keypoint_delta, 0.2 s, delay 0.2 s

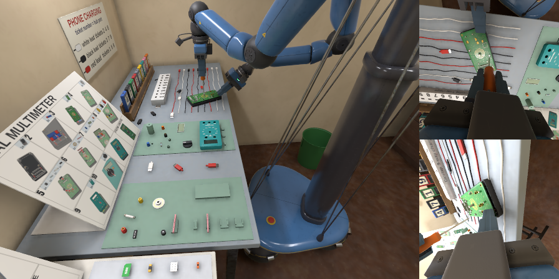R 34 478 914, -75 66 -7, 65 76 6, 0. L -46 355 877, -1 100 0, -4 0 -100, 23. Base. Camera 509, -3 65 76, 100 4 0

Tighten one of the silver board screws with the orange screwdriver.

R500506500500501499506507500 L500497513513499525485499470
